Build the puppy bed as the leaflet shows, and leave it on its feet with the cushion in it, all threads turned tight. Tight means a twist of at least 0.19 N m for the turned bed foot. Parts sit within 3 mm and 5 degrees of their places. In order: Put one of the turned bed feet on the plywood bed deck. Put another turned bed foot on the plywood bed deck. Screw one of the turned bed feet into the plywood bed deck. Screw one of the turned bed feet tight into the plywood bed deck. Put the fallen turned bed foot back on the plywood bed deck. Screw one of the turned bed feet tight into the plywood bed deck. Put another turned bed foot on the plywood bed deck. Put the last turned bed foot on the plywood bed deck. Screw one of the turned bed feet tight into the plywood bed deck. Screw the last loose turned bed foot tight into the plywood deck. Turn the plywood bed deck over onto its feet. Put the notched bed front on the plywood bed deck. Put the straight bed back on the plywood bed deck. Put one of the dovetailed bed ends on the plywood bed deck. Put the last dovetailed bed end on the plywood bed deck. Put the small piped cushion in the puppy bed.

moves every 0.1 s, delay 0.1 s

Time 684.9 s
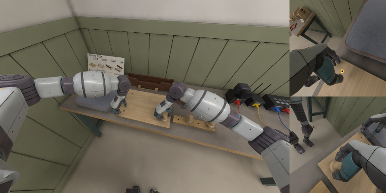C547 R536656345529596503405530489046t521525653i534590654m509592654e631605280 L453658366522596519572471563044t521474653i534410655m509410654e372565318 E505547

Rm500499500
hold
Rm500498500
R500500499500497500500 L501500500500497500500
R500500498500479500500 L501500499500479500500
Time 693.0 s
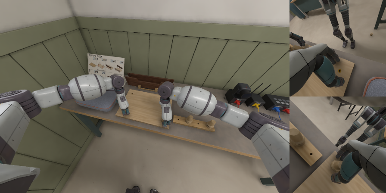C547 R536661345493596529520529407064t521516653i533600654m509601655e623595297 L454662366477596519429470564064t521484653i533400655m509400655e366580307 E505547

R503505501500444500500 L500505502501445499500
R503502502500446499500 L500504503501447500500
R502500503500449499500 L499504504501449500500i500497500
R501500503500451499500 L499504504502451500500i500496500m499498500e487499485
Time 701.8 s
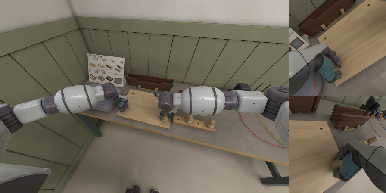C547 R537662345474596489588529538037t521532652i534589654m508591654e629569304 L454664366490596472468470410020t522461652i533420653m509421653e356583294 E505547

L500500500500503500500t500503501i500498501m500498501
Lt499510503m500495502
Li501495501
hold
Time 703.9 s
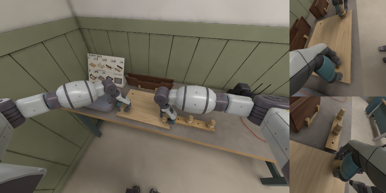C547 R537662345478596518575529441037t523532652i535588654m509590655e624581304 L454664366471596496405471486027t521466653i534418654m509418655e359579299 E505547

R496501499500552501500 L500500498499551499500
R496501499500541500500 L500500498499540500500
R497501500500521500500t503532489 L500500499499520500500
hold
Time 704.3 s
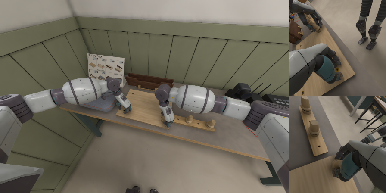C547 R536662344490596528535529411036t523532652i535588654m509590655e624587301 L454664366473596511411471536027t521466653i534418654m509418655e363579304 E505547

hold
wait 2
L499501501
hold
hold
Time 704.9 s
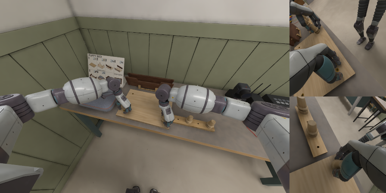C547 R536662344490596528535530411036t523532652i535588654m509590655e624587301 L454664366473596510411471536027t521466653i534418654m509418655e363579304 E505547

R498501501499503500500 L499501500500503500500
R498501501500511500500 L499501499500522500500
R497501501500519500500 L498500499500542500500e512496514
R497501501500524501500 L499500499500553500500
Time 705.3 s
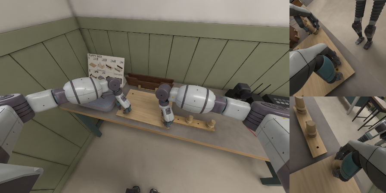C547 R537662345494596529523530407036t523532652i535588654m509590655e624588300 L454664366478596518425471560027t521466653i534419654m509418655e366579307 E505547

R498501501500524501500 L498500499500552500500
R498501501500517500500 L499501499499534500500
hold
hold
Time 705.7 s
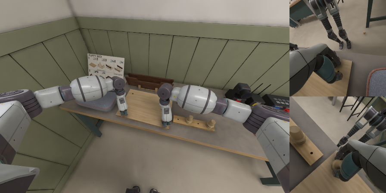C547 R536662345500595530502530405036t522532652i535588654m509590655e625590299 L454664366489596527462471588027t521466653i534419654m509418655e369579311 E505547

L499501500500500501500
hold
L500500500
hold
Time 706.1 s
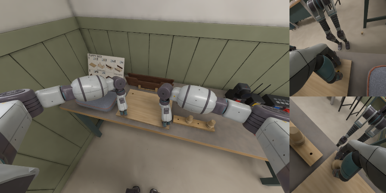C547 R536662345500595530502530405036t522532652i535588654m509590655e625590299 L454664366488596527462471588027t521466653i534419654m509418655e370579311 E505547

hold
R498501501500523501500 L499501500500522500500e505495506
R497501501500544501500 L497501500500544499500
R497501502500555501500e511510484 L497500501500555500500
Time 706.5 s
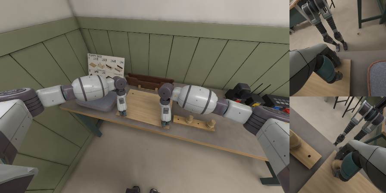C547 R536662345508595529475530408036t523532652i535588654m509590655e626592296 L454664366497596529489471595027t521466653i534419654m509418655e371577313 E505547

R497501502500553500500 L497500501500552500500
R498501502500536501500 L499500501499534501500
hold
R499501502500504501500 L500501501500502501500
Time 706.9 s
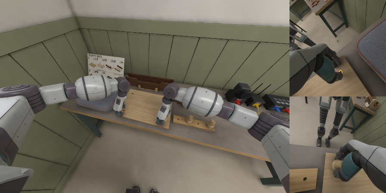C547 R536662344520595522434530431036t520532652i535587654m509591655e630594291 L454664366511596527536471589027t521466653i534419654m509418655e373575315 E505547

hold
Rt504525493i497486497m499484495 Lt500502500i500498500m500498500
Rt501508498i499495499m500494498 Lt500505500i500494500m500494500
Rt500499500i500501500m500501500 L499501500500499500500t500508500i500491500m500491500
Lt500510500i500490500m500490500
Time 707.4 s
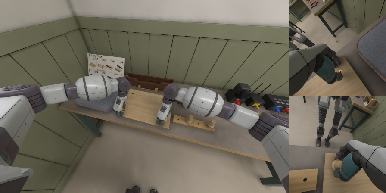C547 R536662344520595522434530431038t520531652i535588654m510591655e630594291 L454664366511596527536471589034t521469653i534415654m509414655e373575315 E505547

R500501502500498500500m500501500 L500501501500497500500t500511500i500488501m500490500e500497500
R501501501499482500500t499500500i499500500m500501500 L501501500500479500500t500511500i500485501m500488500e499501498
R502501500499465500500t499498500i500502500m500503500 L502502499500458500500i500484500m500488500
R502502499499455500500t500491500i499505500m500506500 L503503499500446500500i500487500m500494500
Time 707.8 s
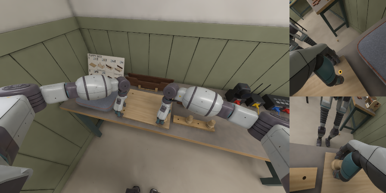C547 R536662345516596525447530421042t520530652i535592655m510593655e628593294 L453663366505596529518471594059t521482653i533404654m509402654e372576315 E505547

R502500499500452500500t501486500i499510499m500509499 L503504500500443500500i500488500m500496500e489508487
R502499500500451499500t501487501i499509500m500508500 L504504501501443499500m500498501e486505486
R503499501499452499500t501493501i499504500m500504500 L504505502502443499500e483504483
R503501501499452499500m499500500 L503505502502443499500e482505481
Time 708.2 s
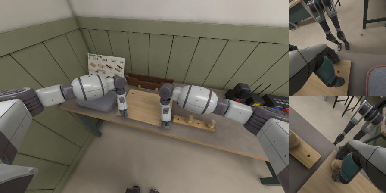C547 R536663345497595530509530405065t521516653i534601654m510603655e625589300 L454663366483596523446471579067t521485653i534398654m509397654e368578309 E505547

R503499502500452499500m499498500 L503505504502443500500m500500501e482503480
R502500502500454499500 L502506505502444500500i499495501e482502481
R502500502499456499500t500502500i500499500m500499500 L501506505502446500500t500499500i499497501e483501481
R502501502499457499500t500505500i500496500m500496500 L499506504502449500500t500495500i499504501m500504500e484501482
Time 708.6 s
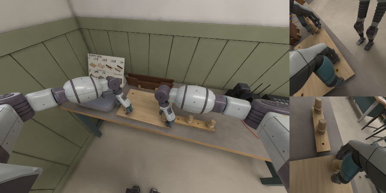C547 R536663345479595522566530431065t521515653i533601655m509601655e624583303 L454663366471596504406471518066t521485653i534398654m509399655e361579303 E505547

R501499504500459500500t500509500i500492500m500493500 L498506505502451501500t500492500i499507500m500507500
R500500503500460500500t500510500i500490500m500490500 L498506504502452502500t500490500i500510500m500510500
R501500503500460500500t500511500i500489500m500490500 L497505504502452502500t500489500i499510500m500510500
R500499503500460500500t500510500i500489500m500489500 L497503502501452501500t500490500i500509500m500510500
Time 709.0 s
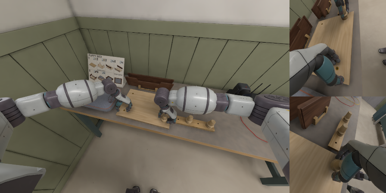C547 R536663345471596506593529480047t521524653i533592655m509592655e626576304 L454663366475596485416471454047t521476653i534409654m509408655e357580297 E505547

R499499502500460500500t500500499i500499500m500499500e508480500 L497502502501452501500t500492500i500504500m500505500
R498499502501460500500t501512497i499494498m500494497 L497501502501453501500t500497500i500504500m500499500
R498500502501470500500t502527492i498486496m500488495 L498501502501465501500t500501500i500499500m500501500
Rt503533490i498481495m500483494 L499502500501483501500t501492498i499505499m500507498
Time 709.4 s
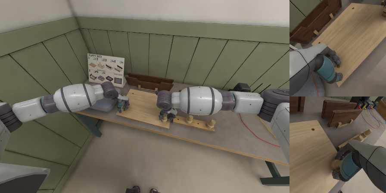C547 R537662345473596490590529533039t522530652i534589655m508589654e629570304 L454664367489596473461470413033t521468653i534416654m509413655e356583294 E505547

Rt502531490m500484494 Lt502478494i499511498m499514496
R499501500500501501500t501533490i498479495m500480494 L500500500500501500500t503466488i498517495m499517494
R499501500500503501500t501532489 L500500501500502500500i498514496m499513495e499496502
R499501500500504500500 L500500501500504500500t498519506i501491503m501491504
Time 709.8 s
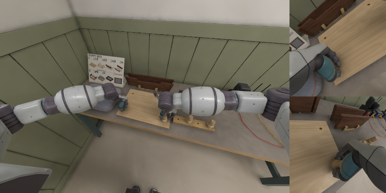C547 R537662345473596489588529538036t523531653i534588654m508588654e630569304 L454664366490596472468471410000t523442646i532429651m508430650e356583294 E505547

R498502500500504500500t501533489
L499500500500502500500
Lm500497501
hold
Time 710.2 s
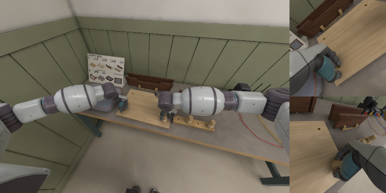C547 R537662345473596490590529534036t522531653i534587654m509588655e629570304 L454664366489596473464471411026t521465653i533419655m509418654e356582294 E505547

L500501500
hold
hold
R498502499500512501500 L501500500500512500500
R498502498500530501500 L501501499500530500500
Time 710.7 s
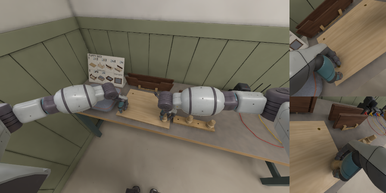C547 R537662345472596493592529525036t519531652i534586654m509589655e629570304 L454664366486596474455471416027t521466654i533419655m509418654e356582294 E505547

R498502497500544500500 L501501499500543500500
R499502496500548500500e489520502 L501501498499547499500
R498502496500546500500t510534489i497484495m499479492 L502500498499544499500
R499502496499532501500t516534489 L501500499499529499500
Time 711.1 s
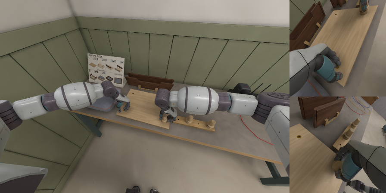C547 R537662345473596510592529473034t510532651i535584654m510589655e625577304 L454664366475596486417471453027t521466654i533419655m509418654e357579297 E505547

R499501499499515501500 L501500500500513500500i501498500
Rt521533490 Li500499500
R499501500
R499501500499503501500t523534489m497479492 L499501500499501500500
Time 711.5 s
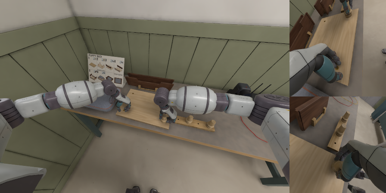C547 R537662345474596512589529464033t509532651i535583654m511589654e625579304 L454664366473596489412471463028t521466654i534418655m509418654e358579298 E505547

Rt524534489 L500501499499516500500
L500501498499535500500e507496511
Rt524534489i496485496 L500501497500547500500
L500500498500551500500
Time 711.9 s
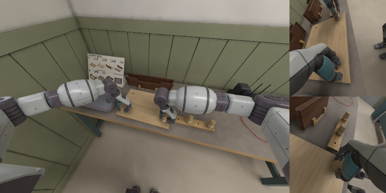C547 R536662345474596512589529464034t512532652i535584654m508588654e625579304 L454664366471596501404471500028t521466654i533418655m509418654e360578301 E505547

Rt524535488 L500500498499541500500
L500500500499521500500
L499500500499506500500
Rt523536487i495483495 L500501500
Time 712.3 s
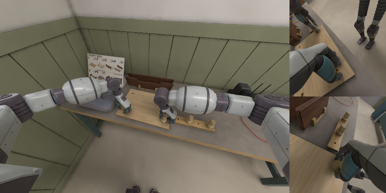C547 R536662344474596512589529464034t515531652i535584654m508588654e625579304 L454664366473596511411471536028t521466654i533418655m509418654e363579304 E505547

R500502501
L500501500500511500500
L499500499500532500500e510497511
Rt511534488 L498500498499549500500
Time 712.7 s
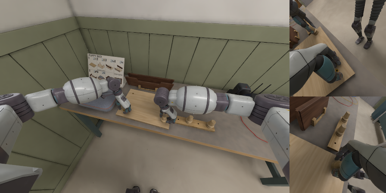C547 R537662345474596512588529463019t540544649i532582653m507586654e625579304 L454664366478596519425471559028t521466654i533418655m509418654e365579306 E505547

Rt496523492m501480492 L498500499499555500500
Rt486515495i500487496m501482494 L498501499499544500500
Rt486504500i501494499m500487497 L498500500500522501500
Rt487500502i501497500m500491499 L498500499500506501500
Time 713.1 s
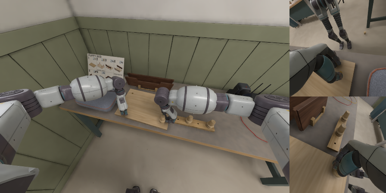C547 R537663345474596511588529461000t536558645i532572651m509577651e625579304 L454664366489596527462471588028t521466654i533418655m509418654e369578310 E505547

Rt488495504i500498501m500493500
Rt488492504i501499501m500496500
Rt490490504m500497500
Rt492489504i501500501m500499501 L499501500500512500500e503495505
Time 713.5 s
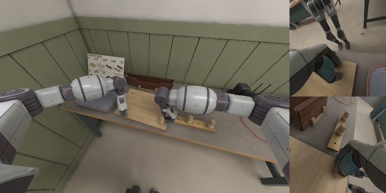C547 R537662345473596512588529461000t529554648i533572653m509573652e625579304 L454664366489596527462471588028t521466654i533418655m509418654e369578311 E505547

Rt493489504i500501501m500501501 L498500499500533500500
Rt494484504i500508501m500508501 L497500500500549500500
Rt494481505i500506501m500507502 L497501500500554500500
Rt493477504i500507500m500507501 L497500501500543500500e506491508
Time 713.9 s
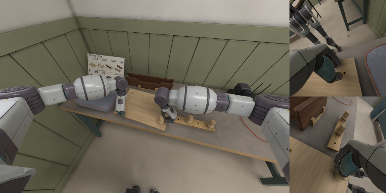C547 R537662345473596512587529461016t525542652i533579654m509579654e625579304 L453664366508596528525471592027t521466654i533418655m509418654e372576314 E505547

Rt493480503 L498500500500523500500
Rt493485501i500503500 L499500500
hold
Rt495497500
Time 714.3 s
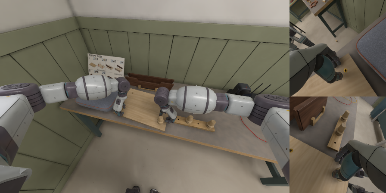C547 R537662345473596512587529461036t521525654i533582654m509582654e625579304 L454664366512596527536471589027t521466654i533419655m509418654e373574316 E505547

R500500501t496501500 L500493500
R501498503t497504499 L500480500
R501493505t498506499 L500466500500498500500
R502487506t500507499 L499458498499495501500
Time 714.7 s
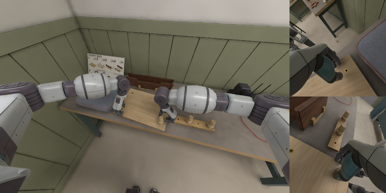C547 R537660347473596512587529461033t517528653i533582654m509582654e625579304 L454655366511596527534471589028t521466654i533418655m509418654e372571315 E505547

R502480505t503506500 L497452494498488501500t500503500i500497500m500497500
R501475504t503505500e503483505 L494445489496477501500t500506500i500494500m500493500e485479494
R500470502t503497500i500505500m500505500e503476507 L490441485495468501500t500509500i500491500m500491500e481477490
R500466502500499500500t502492500i500509500m500509500e503466509 L488440483494463500500t500510500i500490500m500490500e478477485
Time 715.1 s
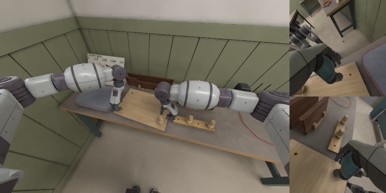C547 R537649348473596512587529461033t521531653i533585654m509585654e626572306 L450632360500597525502475597043t521473654i533410655m509410655e366563313 E505547

R501465500500495500500t501489500i500511500m500511500e505463507 L487444482493461499500t500511500i500489500m500489500e475480480
R503464498500490500500t500489500i500511500m500511500e507468502 L486448482493460498500t500511500i500489500m500489500e473482475
R505466494499484500500t500489500i500511500m500511500e509468499 L486455482494460498500t500511500i500490500m500489500e471484470
R507465493499478500500t500489500i500511500m500511500e511459497 L486462481494460497500i500493500m500493500e469485465
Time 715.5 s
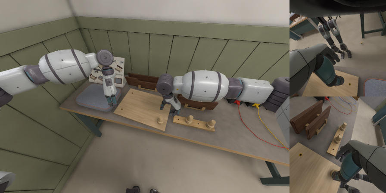C547 R538637347472596509592529473058t521519653i533598654m509598654e629558307 L445614354492598516455482588067t521485654i533398655m509398655e355555303 E505547

R507464491499473500500t500492500e514460494 L486470481494460496500e468487460
R508465490500471500500e516469488 L485478481495460495500e466489453
R508467489500471500500 L484485481496460494500e466490447
R508467490500472500500 L484489481497459494500e467489441
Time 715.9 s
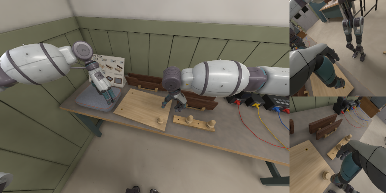C547 R542621342471596496594529516073t521511653i533605654m509605654e636544303 L439603344493600504411492545074t521489654i533395655m509394655e342550285 E505547

R506471491499475500500 L485494483498463494500e472489443
R505476493500479500500 L488497486499470494500
R504484495500485500500 L492500491499480496500
L496501496500490498500
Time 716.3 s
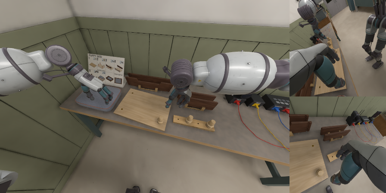C547 R544613339473596489587529539073t521511653i533605654m509605654e641538298 L435602340498600500401498511074t521489654i533395655m509394655e333546266 E505547

L500500500500497499500
R500501502
R500500501500500500500 L500500501
E507499
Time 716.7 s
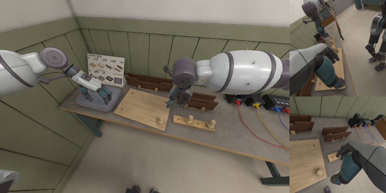C547 R544612339473596488587529540073t521511653i533605654m509605654e641537297 L435602339499600500400499508074t521489654i533395655m509394655e332546264 E505547

E526497
E556494
E591491
E621488
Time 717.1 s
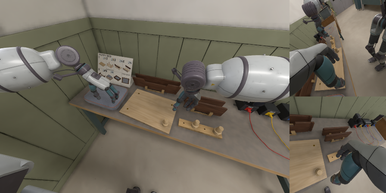C546 R562612329472596493593529524073t521511653i533605654m509605654e651538271 L455602349499600500403499525074t521489654i533395655m509394655e341546293 E515546

E644486
E657485
E659485
E649485
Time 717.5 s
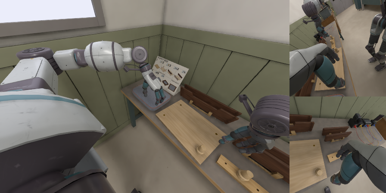C543 R608614274473596511590529466073t521511653i533605654m509605654e647539175 L532603352500600501436499577074t521489654i533395655m509394655e407548372 E550543

E629487
E599490
E563494
hold
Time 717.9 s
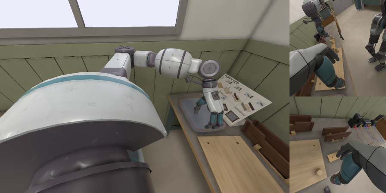C540 R617615219481596522564529429073t521511653i533605654m509605654e606540114 L584604323500600501478499597074t521489654i533395655m509394655e482549398 E577540

hold
hold
hold
hold
hold
